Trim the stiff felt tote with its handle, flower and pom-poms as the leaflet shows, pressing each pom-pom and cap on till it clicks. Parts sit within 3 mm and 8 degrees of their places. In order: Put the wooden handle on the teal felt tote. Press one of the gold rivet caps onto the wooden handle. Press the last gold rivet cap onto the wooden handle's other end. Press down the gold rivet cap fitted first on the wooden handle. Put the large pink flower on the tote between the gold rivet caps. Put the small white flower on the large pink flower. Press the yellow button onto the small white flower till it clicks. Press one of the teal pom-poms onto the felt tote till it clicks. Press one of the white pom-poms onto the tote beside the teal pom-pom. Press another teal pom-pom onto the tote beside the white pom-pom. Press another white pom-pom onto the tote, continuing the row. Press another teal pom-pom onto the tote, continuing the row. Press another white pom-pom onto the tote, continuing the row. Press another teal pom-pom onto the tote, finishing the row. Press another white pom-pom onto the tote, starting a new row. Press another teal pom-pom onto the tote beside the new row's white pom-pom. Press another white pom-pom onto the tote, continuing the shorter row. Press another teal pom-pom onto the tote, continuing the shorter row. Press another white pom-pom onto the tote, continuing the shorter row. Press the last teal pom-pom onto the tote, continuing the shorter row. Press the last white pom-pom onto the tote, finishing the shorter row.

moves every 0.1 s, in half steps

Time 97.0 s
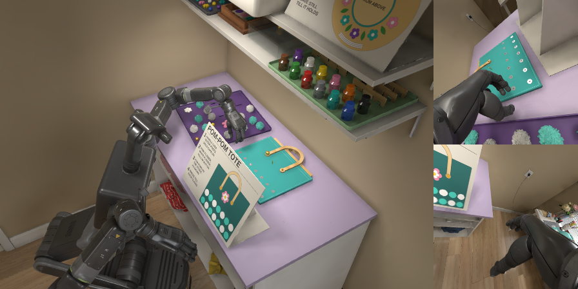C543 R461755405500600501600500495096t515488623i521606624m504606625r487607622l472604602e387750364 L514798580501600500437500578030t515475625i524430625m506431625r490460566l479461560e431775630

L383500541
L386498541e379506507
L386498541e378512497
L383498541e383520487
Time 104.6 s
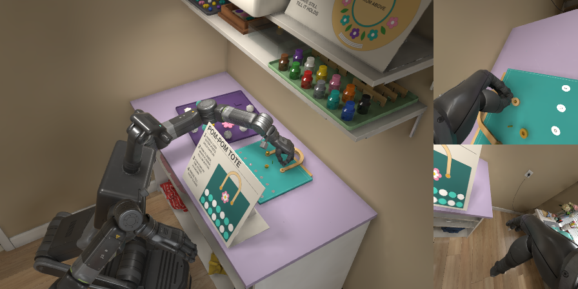C543 R461755405500600501600500495096t515488623i521606624m504606625r487607622l472604602e387750364 L565798538500600501402500520000t515457624i524449625m506448625r490459560l479460555e483768593

Lr500499500
hold
Ll500500501
hold
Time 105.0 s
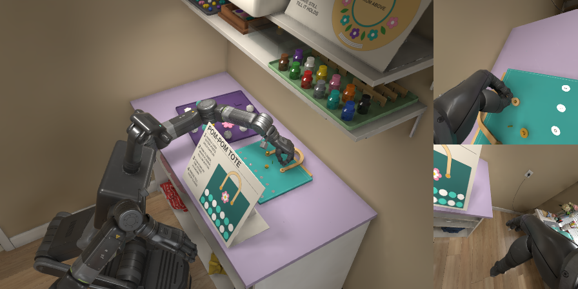C543 R461755405500600501600500495096t515488623i521606624m504606625r487607622l472604602e387750364 L565798538500600501402500520000t515457624i524449625m506448625r490459560l479460554e483768593

hold
hold
hold
Lt501499500i500499500m500502499
Lt500511502i501486503m499506494
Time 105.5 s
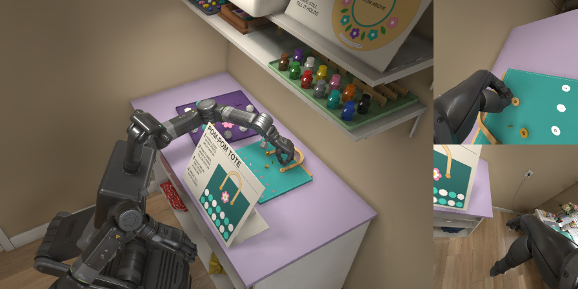C543 R461755405500600501600500495096t515488623i521606624m504606625r487607622l472604602e387750364 L565798538500600501402500520000t515458624i524448626m506448625r490458560l478460555e483768593

Lt501523504i499467504m499513476r500500502
Lt498544501i496456500m499511461r500502503l500500502
Lt501539499i493464497m501503461r500501505
Lt501531496i495476495r500501503
